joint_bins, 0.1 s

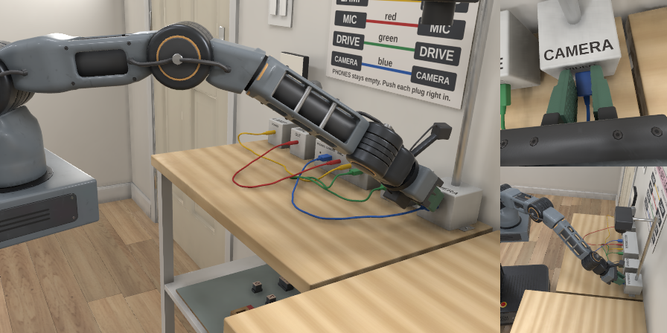R joints 44 74 46 -111 -28 -87, 650 -464 857, 79 -16 -59, -20 -98 0, 19. Torso joints 494. Base. Camera -179 -873 1207, 64 69 -33, 74 -67 3

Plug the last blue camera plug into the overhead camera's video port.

128 128 128 127 128 129 0 128 128 128 128
